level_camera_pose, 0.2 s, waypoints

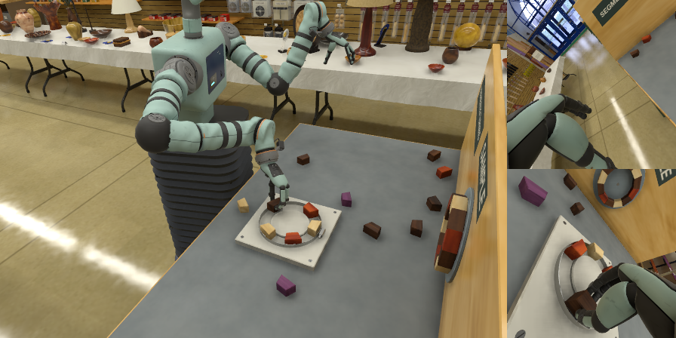R 15 628 754, -18 98 -11, 52 0 -85, 20, tips 13 24 104, 17 56 105, 3 56 105. L 299 438 1353, 0 100 0, -97 0 24, 81, tips 13 10 103, 18 -89 104, 3 -90 105. Base. Camera 676, -4 56 83, 100 8 0
R504657438482598489552500415020t500500500i500500500m500500500 L575609588500600500403500524081t500500500i500500500m500500500 B500500500

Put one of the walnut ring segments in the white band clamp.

R504658439482598489552500415005t502519494i499487496m500494498
